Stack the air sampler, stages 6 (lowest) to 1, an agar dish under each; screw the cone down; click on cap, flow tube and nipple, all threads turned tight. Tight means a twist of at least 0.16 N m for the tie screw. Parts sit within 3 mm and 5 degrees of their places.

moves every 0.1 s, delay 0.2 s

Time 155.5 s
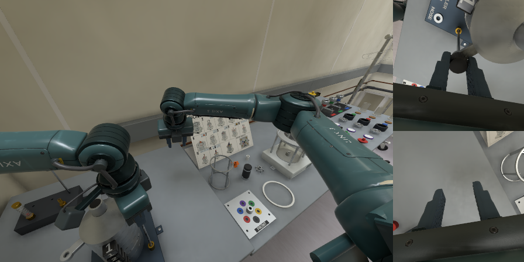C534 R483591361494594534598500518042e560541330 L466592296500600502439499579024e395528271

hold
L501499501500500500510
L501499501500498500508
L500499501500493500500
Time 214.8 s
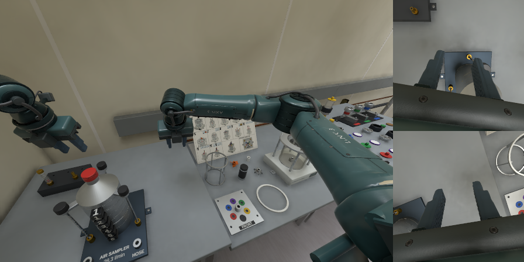C534 R483591360494594534598500518042e560541330 L403576340494594534599501515042e384512250

L455524508503491501500
L454525507503490500500
L454524507503490501500
L454524506502490501500
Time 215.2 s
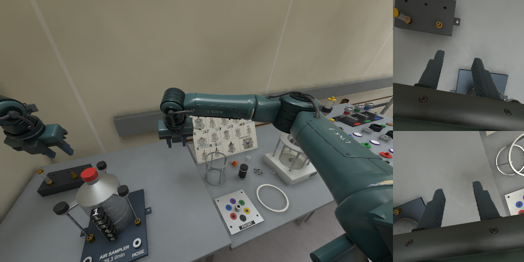C534 R483591361494594534598500518042e560541330 L383586344488593536596501529042e381521251

L454525506502491501500
L455524507502491501500
L457523506502491501500
L463520505502492501500
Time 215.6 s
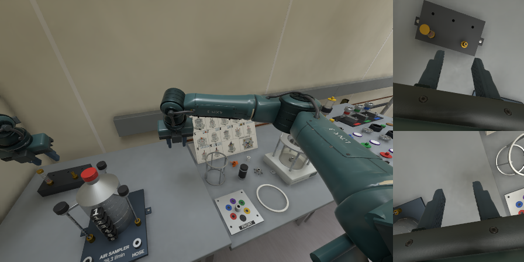C534 R483591361494594534598500518042e560541330 L363597347482591537590501543042e380530254

L474514504502494501500
L484508503
L493503501501499500500
L498501500500499500500
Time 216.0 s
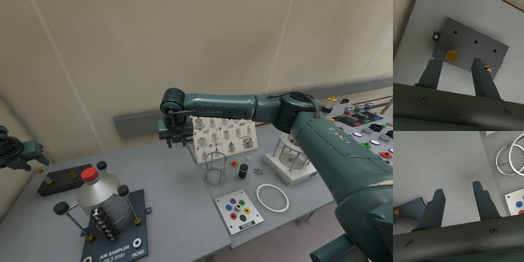C534 R483591360494594534598500518042e560541330 L347605349477590536585500553042e383539259

hold
hold
L500504501
L499509501
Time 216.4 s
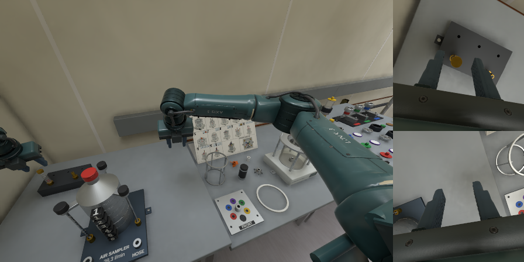C534 R483591361494594534598500518042e560541330 L345606349477590536584500554042e383540260

L499515501
L500518500
L500515500
L500510500
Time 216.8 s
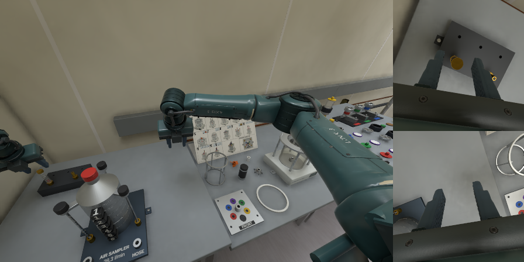C534 R483591361494594534598500518042e560541330 L345610349476590536584500554042e384542261

L500505500
hold
hold
hold
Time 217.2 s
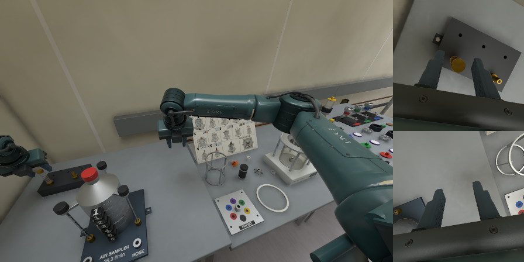C534 R483591360494594534598500518042e560541330 L345615349476590536584500554042e384545262

L500500500500500500466
hold
hold
hold
hold
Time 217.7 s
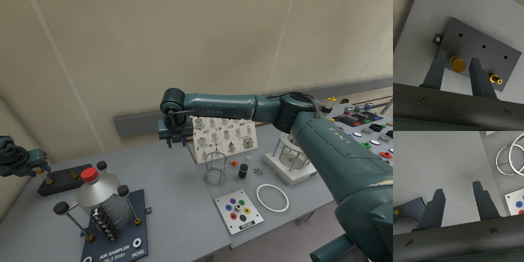C534 R483591361494594534598500518042e560541330 L345615349476590536584500554030e384545262

hold
L500497500
L500490500
L503481497
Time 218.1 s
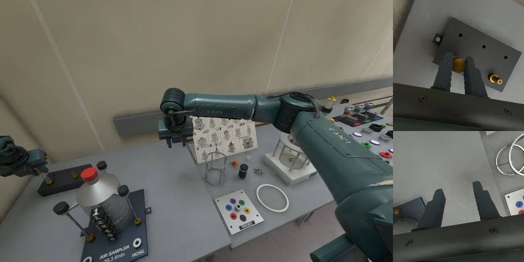C534 R483591361494594534598500518042e560541330 L345615349476590536584500554017e384545262

L509473493500501500500
L516471486500502500500
L524474479500503500500
L528478476500503499500
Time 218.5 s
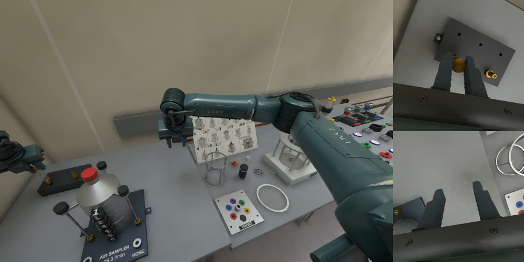C534 R483591360494594534598500518042e560541330 L347607348476590537584500554017e382539258

L528481477500503499500
L522484482499503500500
L515489487499502500500
L509494493
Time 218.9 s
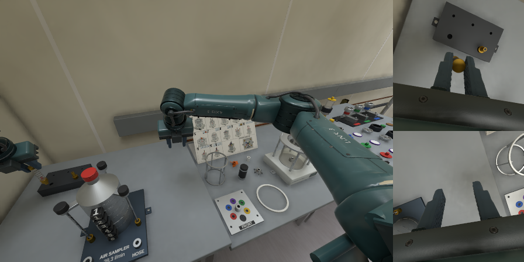C534 R483591361494594534598500518042e560541330 L358597339478590538586500550017e376530245

hold
hold
L500500500
hold
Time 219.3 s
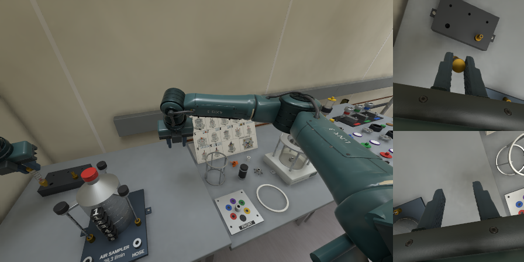C534 R483591361494594534598500518042e560541330 L362594335479590538587500549017e375527241

B496498500
B486491501
B473483502
B461476502
B456473502
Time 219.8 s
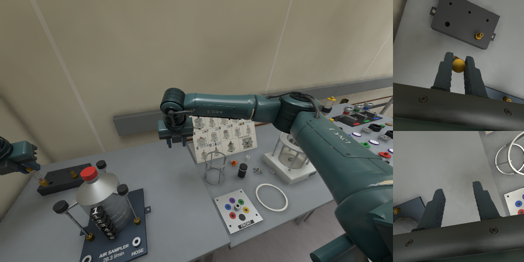C534 R483591360494594534598500518042e561541330 L362595335479590538587500549017e376527241

B457474502
B465479502
B478487502
hold
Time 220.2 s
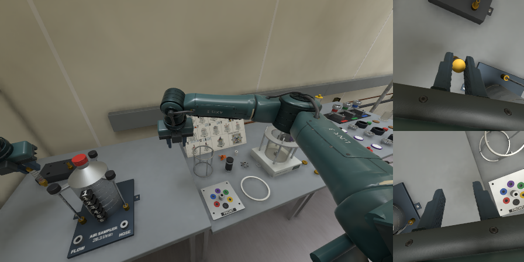C534 R483591361494594534598500518042e560541331 L362594335479590538587500549017e374527242

hold
hold
hold
hold
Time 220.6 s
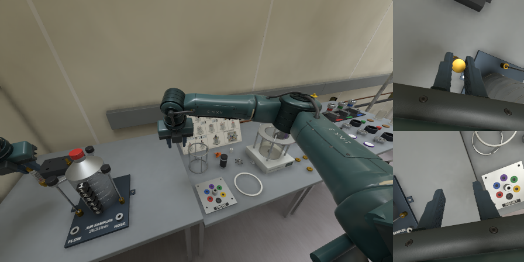C534 R483591361494594534598500518042e560541330 L362594335479590538587500549017e375527241

hold
hold
hold
hold
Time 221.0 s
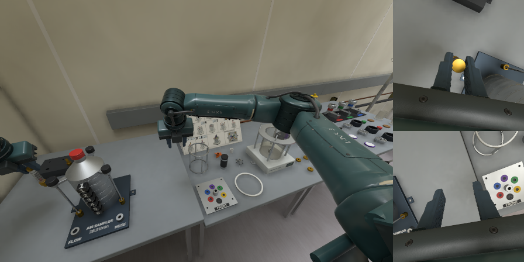C534 R483591361494594534598500518042e560541330 L362594335479590538587500549017e375527241

L505500493500501500500e496504491
L510500484e492507481
L516500472500502500500e491503473
L522499464500503500500e491501466
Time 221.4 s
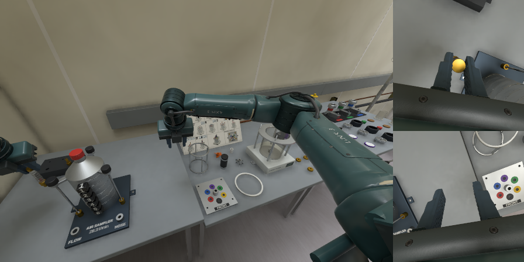C534 R483591360494594534598500518042e560541330 L363595333479590538588500548017e373529238

L527499461500504500500
L530500461500504499500
L534505464499504499500
L537511468499505500500
